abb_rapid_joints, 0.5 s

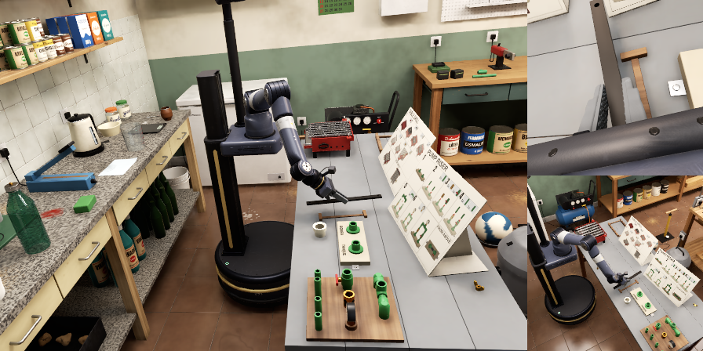R joints 65 76 60 -114 -51 -121, 461 -480 65, 73 11 -67, 15 -99 0, 20. Torso joints 586. Base. Camera 405 -1937 914, -16 88 -44, 99 13 -10
MoveAbsJ [64.9,75.8,60.4,-113.5,-50.9,-121.4], vmax, fine, tool0;
g_MoveTo 19.7;
Set_torso [585.6];
Set_base [0.0,0.0,0.0];

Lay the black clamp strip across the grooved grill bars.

MoveAbsJ [57.6,65.2,76.6,-112.4,-52.2,-129.6], vmax, fine, tool0;
g_MoveTo 0.0;
Set_base [-0.1,0.2,0.0];
